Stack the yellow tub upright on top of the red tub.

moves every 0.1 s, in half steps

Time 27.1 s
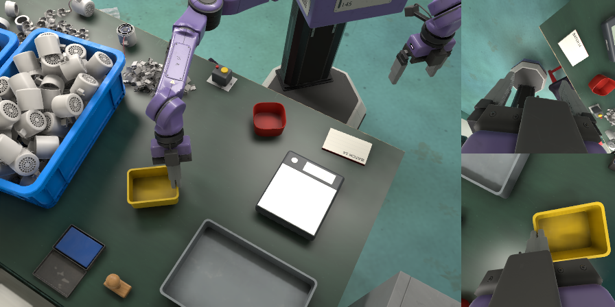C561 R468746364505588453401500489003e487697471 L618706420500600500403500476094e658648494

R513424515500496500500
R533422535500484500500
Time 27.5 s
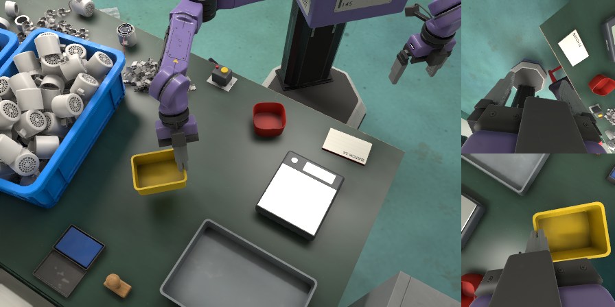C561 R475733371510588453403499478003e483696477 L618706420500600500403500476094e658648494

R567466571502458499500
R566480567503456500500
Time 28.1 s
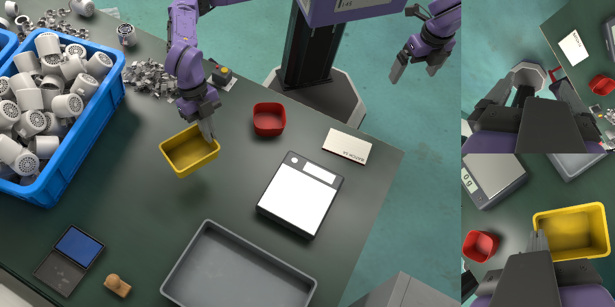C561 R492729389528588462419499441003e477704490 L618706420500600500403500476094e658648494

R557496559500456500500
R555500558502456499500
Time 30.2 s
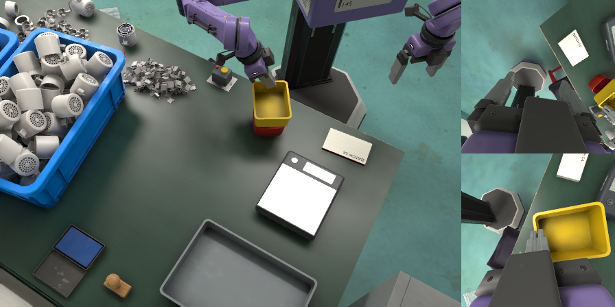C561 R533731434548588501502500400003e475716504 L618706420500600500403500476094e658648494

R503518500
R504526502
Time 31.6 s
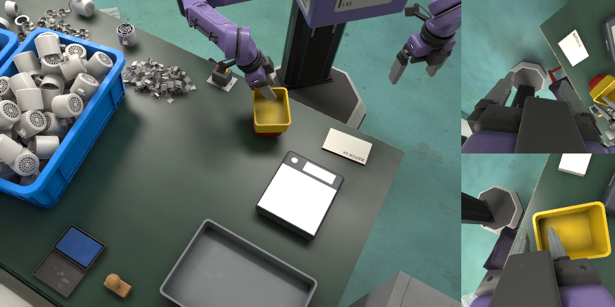C561 R533739434547588500502499400040e476719506 L618706420500600500403500476094e658648494

R501496502500500500510
R496480501
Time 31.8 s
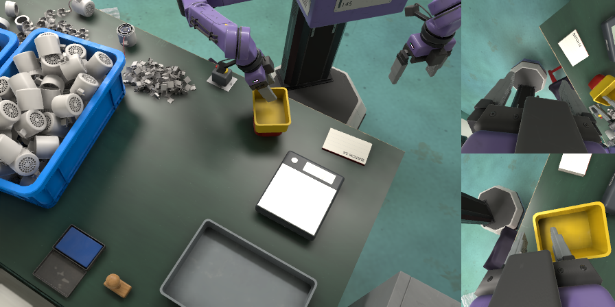C561 R533739434547588500502499400050e476719506 L618706420500600500403500476094e658648494

R492462499500500500515
R485436497
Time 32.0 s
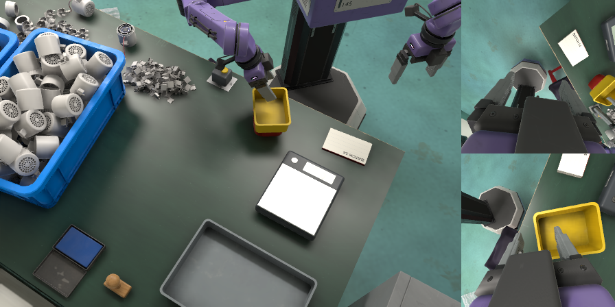C561 R532735434547588500502499400065e476718506 L618706420500600500403500476094e658648494

R482420500500500500515
R479408500
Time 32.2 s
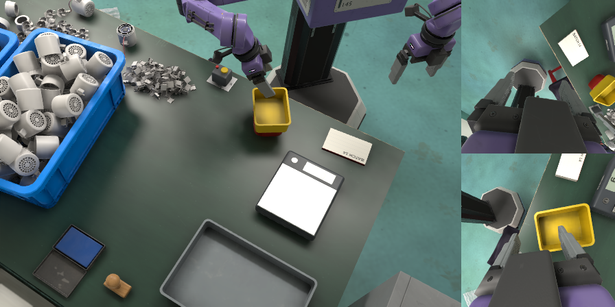C561 R530727434547588500502499400080e475716504 L618706420500600500403500476094e658648494

R479408500501500502514
R482422500
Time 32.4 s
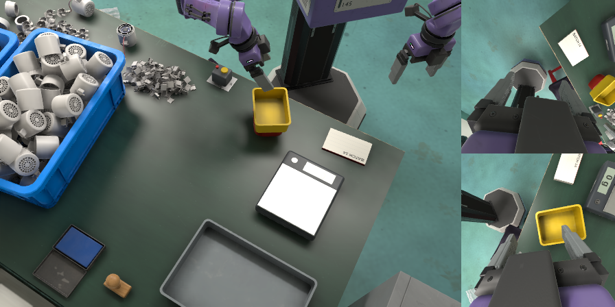C561 R528718434547588500501499400094e475713501 L618706420500600500403500476094e658648494

R486440499
R492466499
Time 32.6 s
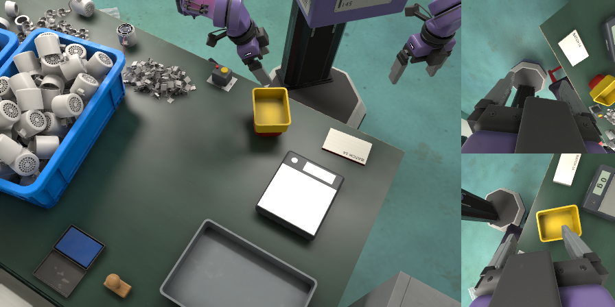C561 R527713434547588500501500400094e475711499 L618706420500600500403500476094e658648494

hold
hold
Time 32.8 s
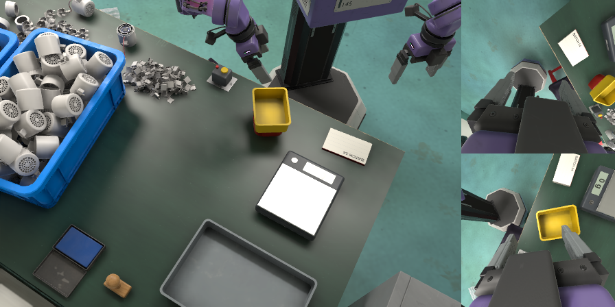C561 R527712434547588500502500400094e475710499 L618706420500600500403500476094e658648494

hold
hold
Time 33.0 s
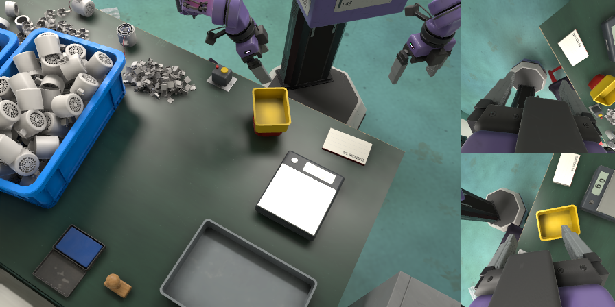C561 R527712434547588501502500400094e475710499 L618706420500600500403500476094e658648494

hold
hold
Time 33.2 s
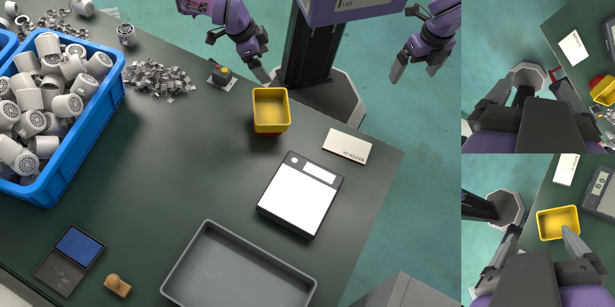C561 R527712434547588501502500400094e475710499 L618706420500600500403500476094e658648494

hold
hold
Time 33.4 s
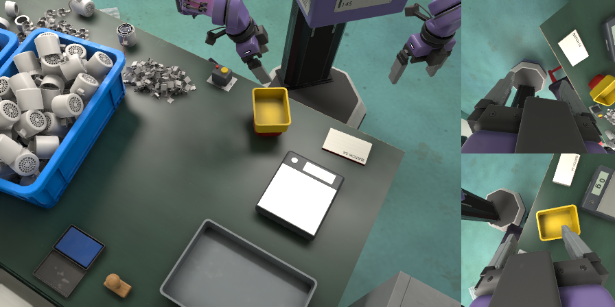C561 R527712434547588501502500400094e475710499 L618706420500600500403500476094e658648494

done
